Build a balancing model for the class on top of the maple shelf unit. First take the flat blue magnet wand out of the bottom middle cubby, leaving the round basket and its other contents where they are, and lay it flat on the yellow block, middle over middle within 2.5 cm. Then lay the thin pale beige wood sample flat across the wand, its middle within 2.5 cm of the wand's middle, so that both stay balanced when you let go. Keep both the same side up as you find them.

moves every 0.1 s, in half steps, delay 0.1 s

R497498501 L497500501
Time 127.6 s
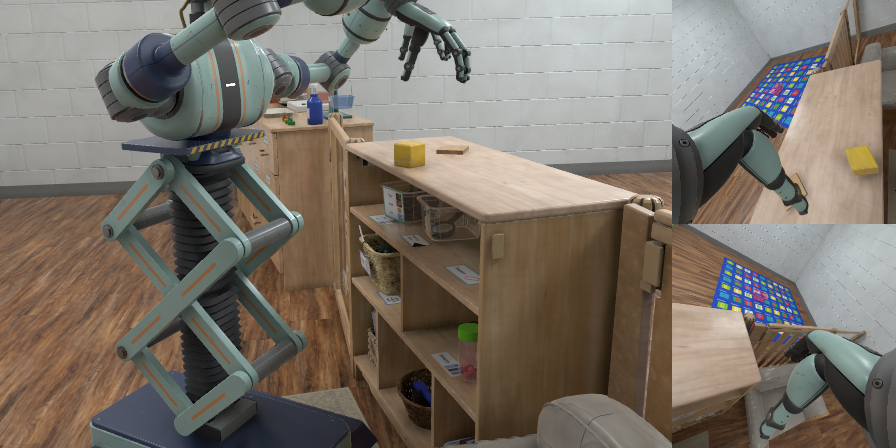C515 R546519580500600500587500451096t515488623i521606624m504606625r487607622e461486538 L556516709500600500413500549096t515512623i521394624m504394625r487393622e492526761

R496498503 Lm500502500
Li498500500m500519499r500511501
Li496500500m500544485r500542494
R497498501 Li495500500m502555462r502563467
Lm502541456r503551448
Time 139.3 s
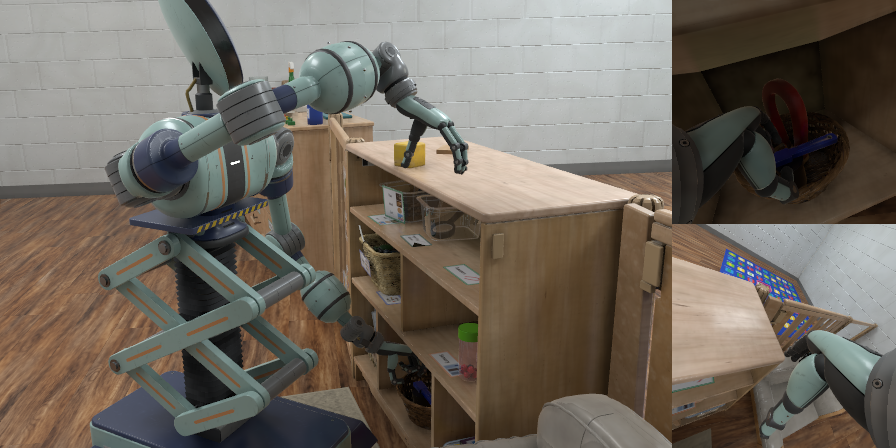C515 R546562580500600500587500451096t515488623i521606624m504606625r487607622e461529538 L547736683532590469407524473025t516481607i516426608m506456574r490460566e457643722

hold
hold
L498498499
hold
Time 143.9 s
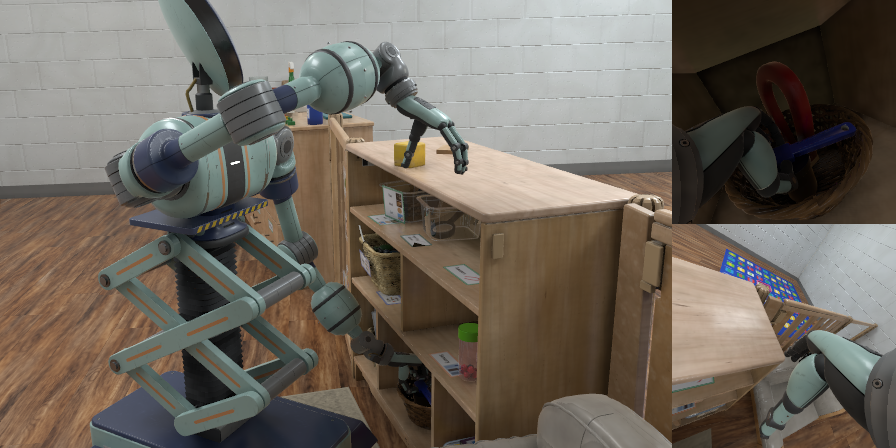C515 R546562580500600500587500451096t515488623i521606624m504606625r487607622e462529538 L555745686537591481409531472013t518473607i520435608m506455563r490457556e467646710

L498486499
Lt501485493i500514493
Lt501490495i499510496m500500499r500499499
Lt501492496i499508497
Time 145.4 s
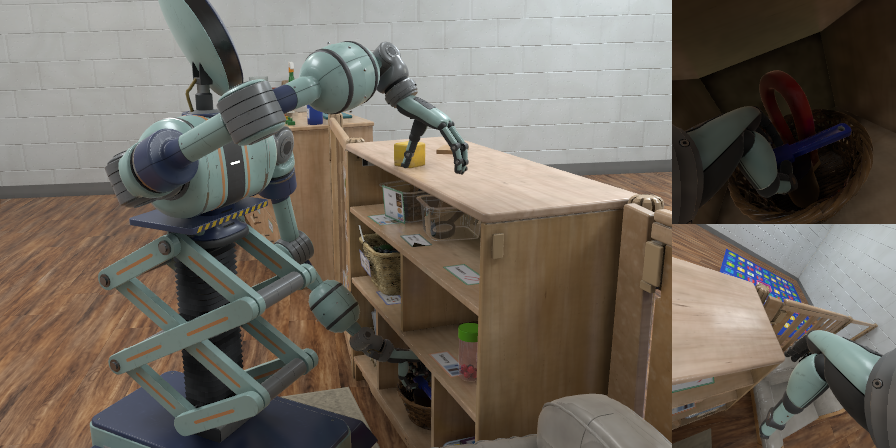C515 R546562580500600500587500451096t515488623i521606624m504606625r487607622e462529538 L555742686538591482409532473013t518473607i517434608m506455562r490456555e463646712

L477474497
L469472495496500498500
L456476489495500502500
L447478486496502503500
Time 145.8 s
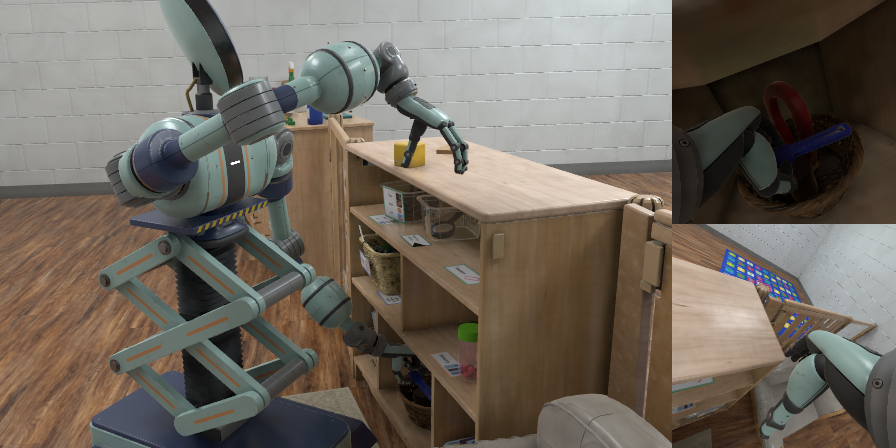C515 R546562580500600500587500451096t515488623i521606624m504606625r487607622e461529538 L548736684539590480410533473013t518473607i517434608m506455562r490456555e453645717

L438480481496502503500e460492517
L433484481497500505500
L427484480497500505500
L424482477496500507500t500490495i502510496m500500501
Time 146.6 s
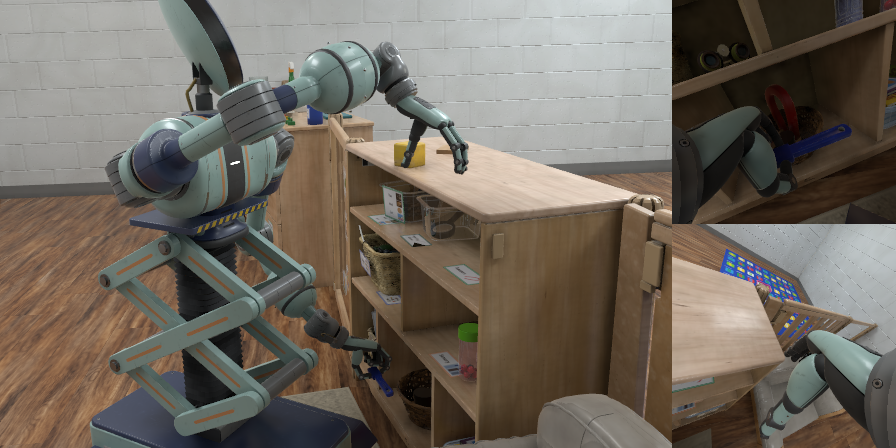C515 R546562580500600500587500451096t515488623i521606624m504606625r487607622e462529538 L517728675529593476406521472013t518473607i517434608m506455563r490456555e431638725

L459490488499500506500
L474494493
L486498497
hold
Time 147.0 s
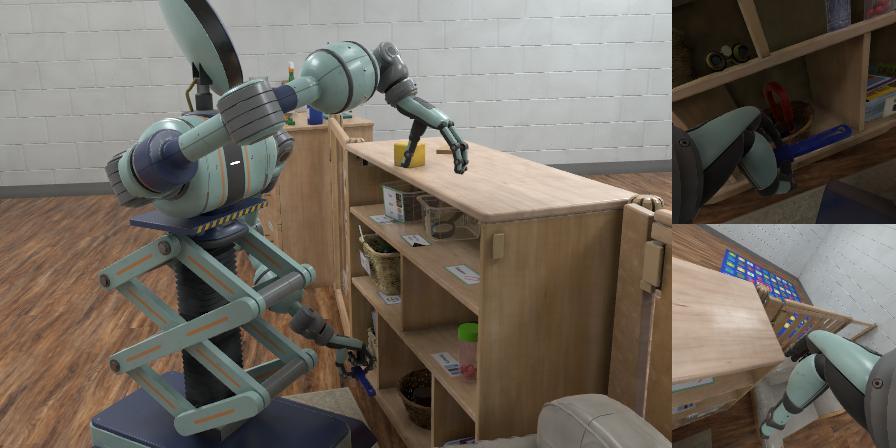C515 R546562580500600500587500451096t515488623i521606624m504606625r487607622e462529538 L509726673525594475406518472013t517473607i517434608m506455563r490456555e427636725

hold
hold
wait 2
L500500500
hold
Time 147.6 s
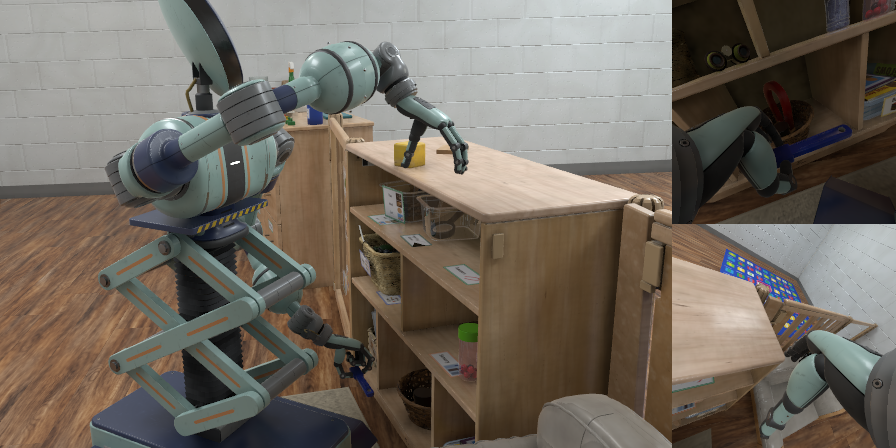C515 R546562580500600500587500451096t515488623i521606624m504606625r487607622e461529538 L509726672525594475406518472013t517473607i517434608m506455563r490456555e427636725

hold
hold
R497494501 L500496500
R497486501e507496504 L500488500e510492498
R497476501e508486502 L499478502e508480497
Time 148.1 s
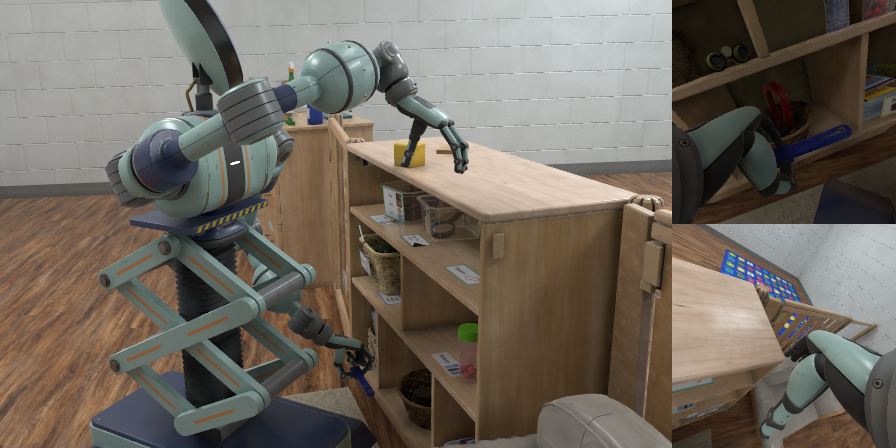C515 R546560579500600500587500451096t515488623i521606624m504606625r487607622e461528538 L509725672525594475406518472013t517473607i517434608m506455563r490456555e427635726

R496468503e508478502 L499470502e508472497
R496464503e508474502 L497464501e508468497
R497456501e509468505 L497454501e507462499
R497448501e508466506 L499448502e506458501
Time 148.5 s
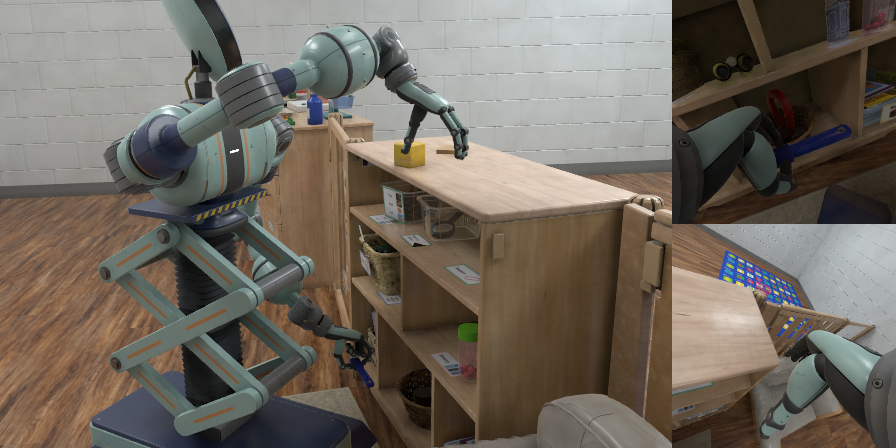C515 R546553580500600500587500451096t515488623i521606624m504606625r487607622e461522538 L509718672525593475406518472013t517473607i517434608m506455563r490456555e427629726

R497446501e508466506 L499450502e506460501
R497454501e509468505 L497456501e507464499
R497462501e508472502 L498462499e509466496
R497464501e510472503 L500464500e510466494
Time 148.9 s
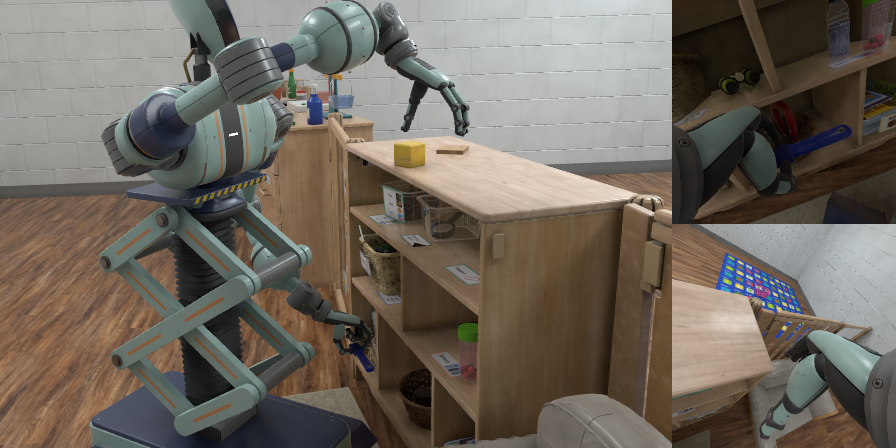C515 R546543580500600500587500451096t515488623i521606624m504606625r487607622e461512539 L509707672525594475406518472013t517473607i517434608m506455563r490456555e427619727

R497460501e510470503 L500460500e509464496
R496456503e509470505 L497458501e508464497
R496458503e509470505 L497460501e508466497
R497462501e509472505 L499462502e509468496
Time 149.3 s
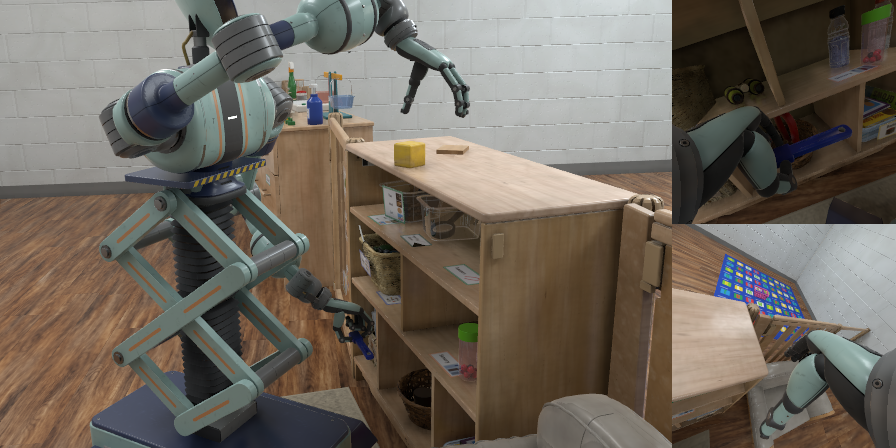C515 R546534580500600500587500451096t515488623i521606624m504606625r487607622e461503538 L509698672525594475406518472013t517473607i517434608m506455563r490456555e427610726

R497460501e509472505 L499460502e508466497
R497460501e509472505 L498460499e509466496
R496460503e510472503 L498462499e511466497
R496460503e509472505 L499460502e511466497
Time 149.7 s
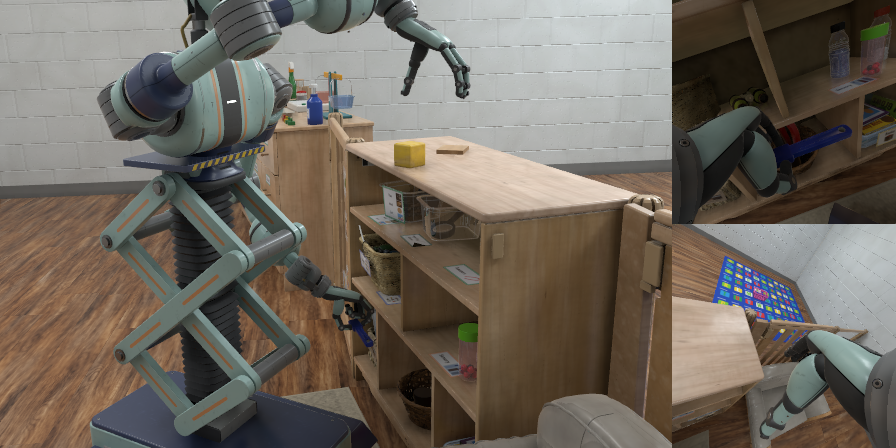C515 R546525579500600500587500451096t515488623i521606624m504606625r487607622e461494539 L509690672525593475406518472013t517473607i517434608m506455563r490456555e427602727

R497460501e509472505 L499460502e509466496
R497458501e509472505 L497460501e509466496
R497460501e509472505 L497462501e509466496
R496462503e509474505 L499462502e511468497
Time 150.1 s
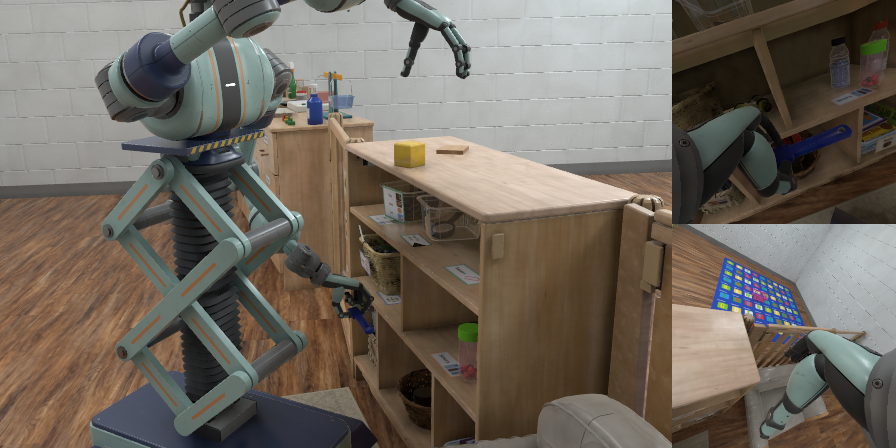C515 R546516579500600500587500451096t515488623i521606624m504606625r487607622e461485538 L509681672525594475406518472013t517473607i517434608m506455563r490456555e427593727

R496462503e510474503 L500462500e512468495
R497458501e509472505 L500460500e512466495
R497460501e509472505 L497460501e510466494
R496460503e509472505 L497460501e509466496
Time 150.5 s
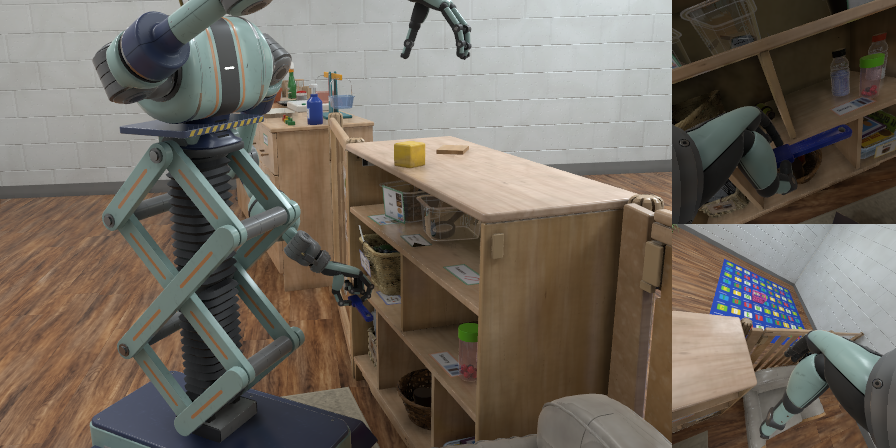C515 R546506579500600500587500451096t515488623i521606624m504606625r487607622e461475538 L509671672525594475406518472013t517473607i517434608m506455563r490456555e427582726

R496458503e509470505 L497460501e511466497
R496458503e509470505 L499460502e511466497
R497458501e509472505 L499460502e512466495
R497462501e512474504 L497462501e512468495
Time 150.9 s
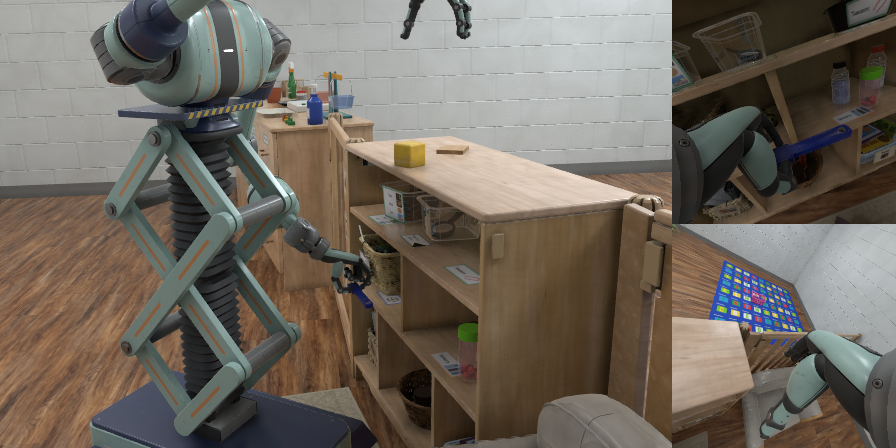C515 R546498580500600500587500451096t515488623i521606624m504606625r487607622e461468538 L509663672525593475406518472013t517473607i517434608m506455563r490456555e427575727

R496468503e510476503 L498468499e514470491
R496474503e511480501 L500476500e513476489
R497482501e510492503 L499484502e512486490
R497492501 L499492502
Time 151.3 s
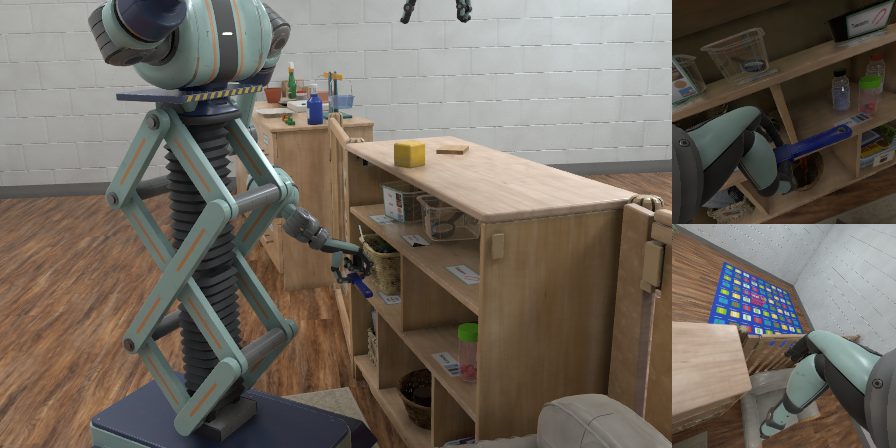C515 R546492580500600500587500451096t515488623i521606624m504606625r487607622e461460538 L509657672525594475406518472013t517473607i517434608m506455563r490456555e427567726

hold
hold
hold
hold
L496492498498504499500
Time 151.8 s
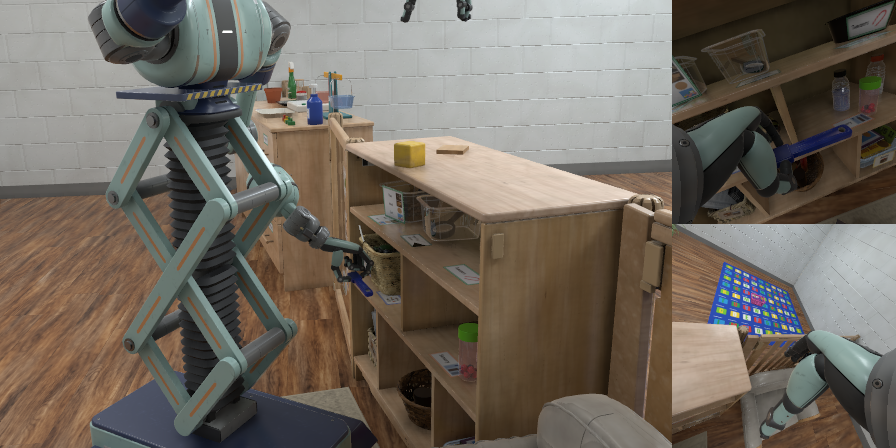C515 R546492579500600500587500451096t515488623i521606624m504606625r487607622e461459538 L509656672525594475406518472013t517473607i517434608m506455563r490456555e427566726

L496486495498510499500
L495478493497516501500
L494468490497522501500
L494458486496530500500t500492495i502508498
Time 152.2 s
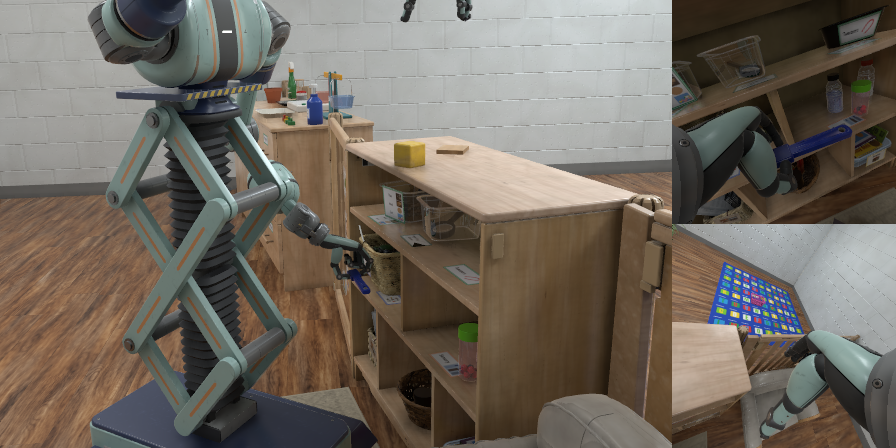C515 R546492579500600500587500451096t515488623i521606624m504606625r487607622e461459538 L508653671522593471403517480013t517473607i517434608m506455563r490456555e429563732

L494452481496534500500
L496448482496536500500
L496446482495536502500
L496442482495536502500
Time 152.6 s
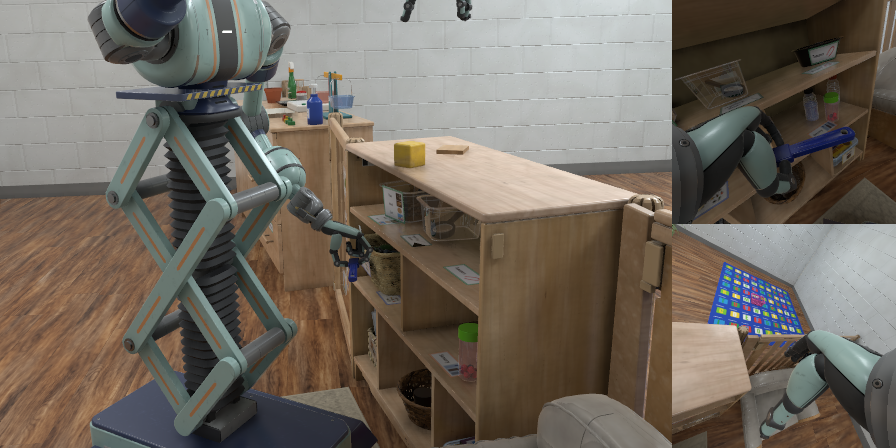C515 R546492579500600500587500451096t515488623i521606624m504606625r487607622e461459538 L507642666514592464402517506013t517472606i518434609m506455563r490456555e440555745

L497438480496534503500
L498432481496534503500
L500430482496536503500t501492495i501509496e608444535
L504424484496536503500t501492496i500508497e618434529
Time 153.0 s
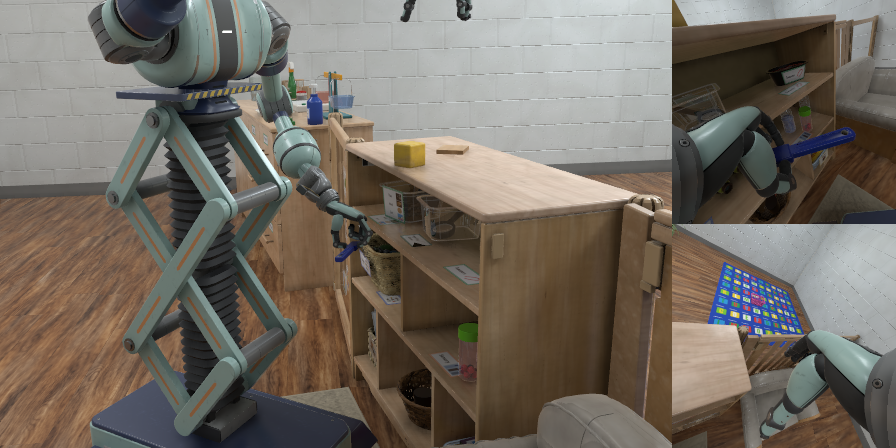C515 R546492579500600500587500451096t515488623i521606624m504606625r487607622e461459538 L507630662503592460405516528013t517472606i518434609m506455563r490456555e454546754

L504418484496534503500e640418521
L509410487499534502500i501509496e647404508
L513406493501534503500t501490495i502511496
L514400498501534503500t501488494i502513495
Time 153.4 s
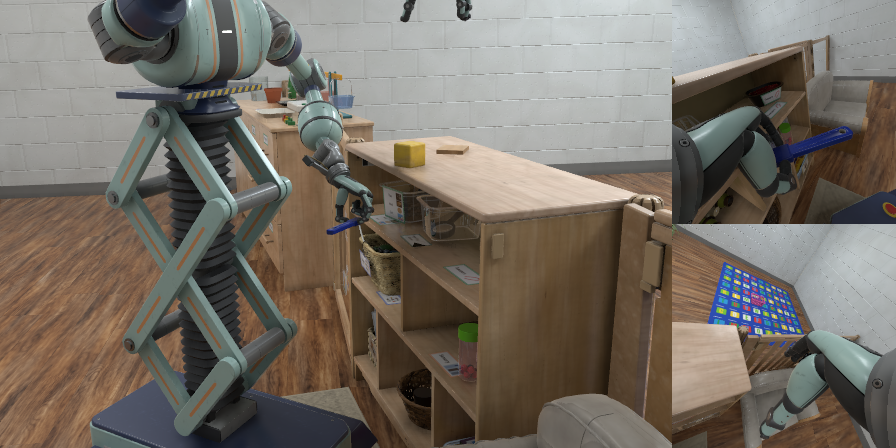C515 R546492579500600500587500451096t515488623i521606624m504606625r487607622e461459538 L508612657491591459416515552013t517472606i517434609m506455563r490456555e479527759

L519396503501532503500t501486493i502514494
L526396507502530501500t501484492i502516493
L530398511500528500500t502483491i503518492
L535402516498526499500
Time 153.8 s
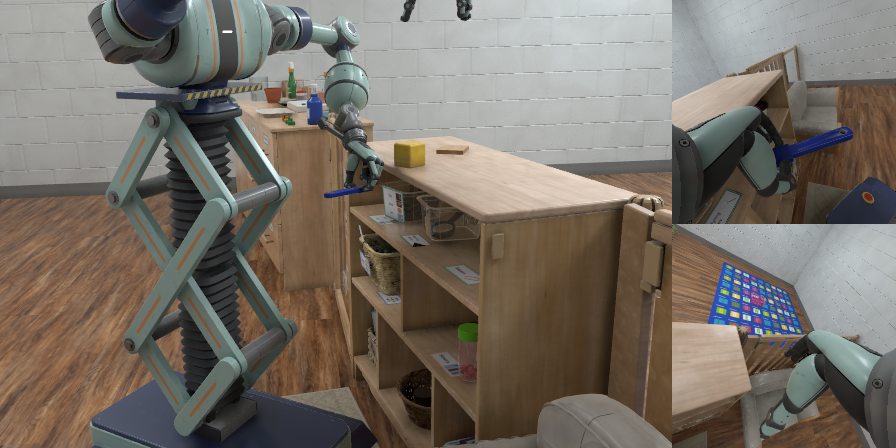C515 R546492579500600500587500451096t515488623i521606624m504606625r487607622e461459538 L513587656478591465433512573013t517472606i517434609m506455563r490456555e503491754

L537410519499522497500i503518491
L539420525501520498500
L540426527501520498500
L547430531499520497500t501486492i503514493m500500499
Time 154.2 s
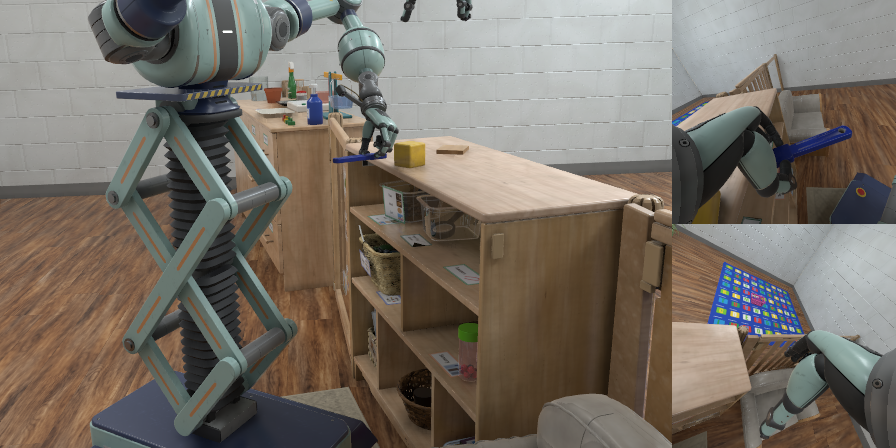C515 R546492579500600500587500451096t515488623i521606624m504606625r487607622e461459538 L520571658474591469445512583013t517472606i517434609m506455563r490456555e500477754

L555434537500522496500t501490495i502510496e486510511
L562438546500524496500t501492495i502508497e495528509
L566450555499524497500e509536505
L567466562499522497500
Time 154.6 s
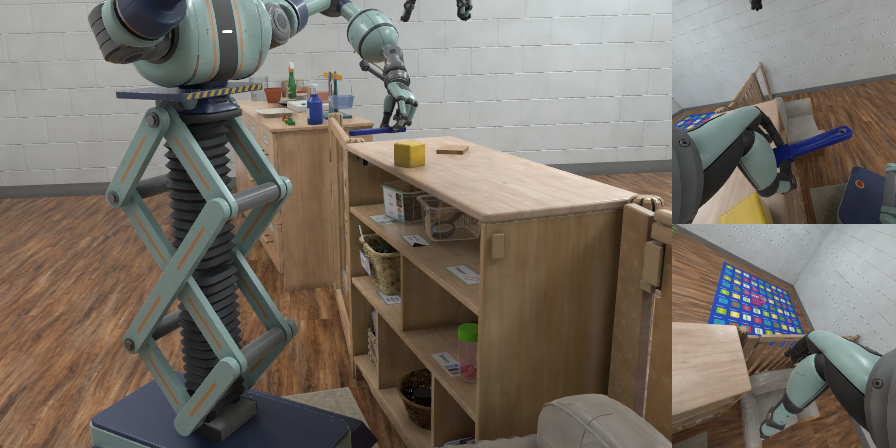C515 R546492579500600500587500451096t515488623i521606624m504606625r487607622e461459538 L533557665472592473460514590013t517472606i518434609m506455562r490456555e493475757

L567482566499522497500i501509496
L560496567499520497500t500490495i501511496m500500501
L551508562501516498500t501488494i502513495
L538514553500512500500t501486493i502514494
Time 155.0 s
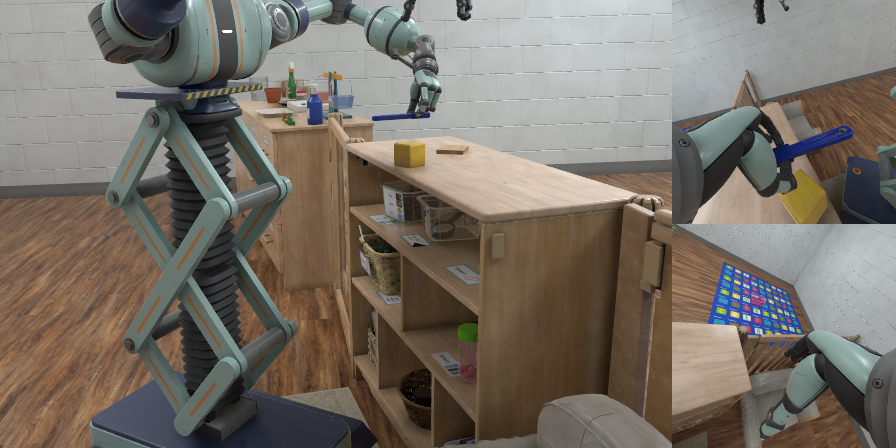C515 R546492579500600500587500451096t515488623i521606624m504606625r487607622e461459538 L550552681470593477476516596013t517472606i518434609m506455562r490456555e497483757

L521514538t502484492i503516492
L507510522501504498500i502516492
L500504509501502498500t501489494i501511495m500500499
L495498502t501492496i500508497
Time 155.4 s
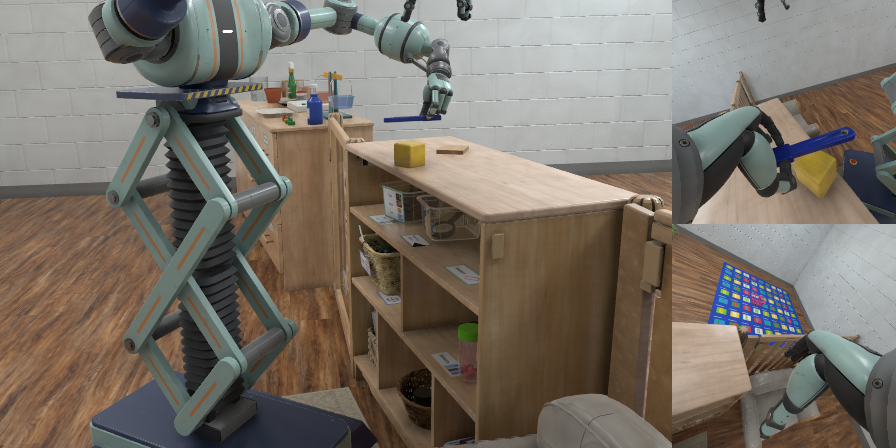C515 R546492580500600500587500451096t515488623i521606624m504606625r487607622e461459538 L556555687469593479481516597013t517472606i519434609m506455563r490456555e498487757

hold
hold
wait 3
L492498503
hold
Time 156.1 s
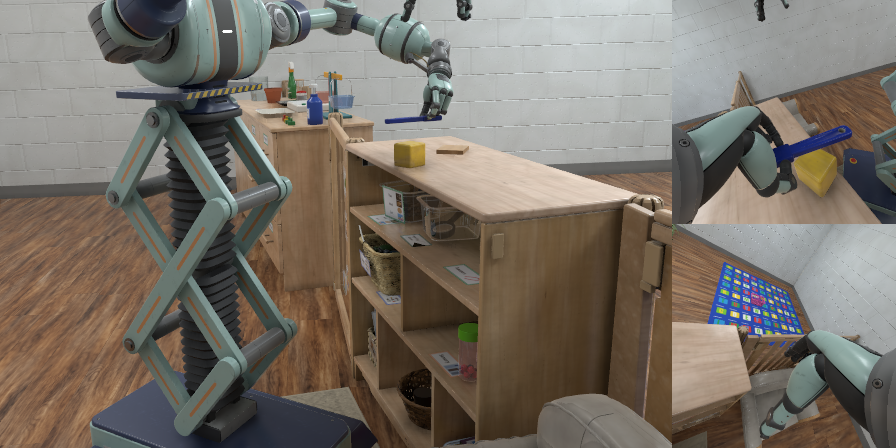C515 R546492579500600500587500451096t515488623i521606624m504606625r487607622e461459538 L556555687469593479480516597013t518472606i517434609m506455562r490456555e498487757

hold
L493502501
L489508499
L485520494498500499500
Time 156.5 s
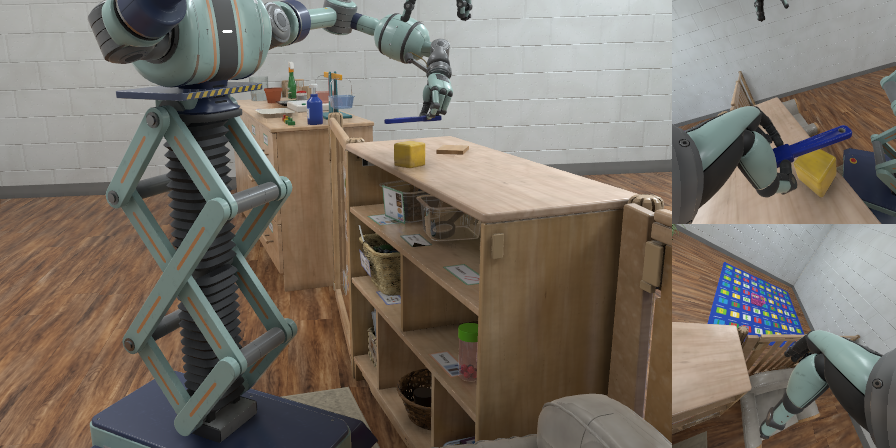C515 R546492579500600500587500451096t515488623i521606624m504606625r487607622e461459538 L555556687469593479480516597013t518472606i517434609m506455562r490456555e498487757

L482528491496500500500
L480532490
L480534490498500499500
L484530492
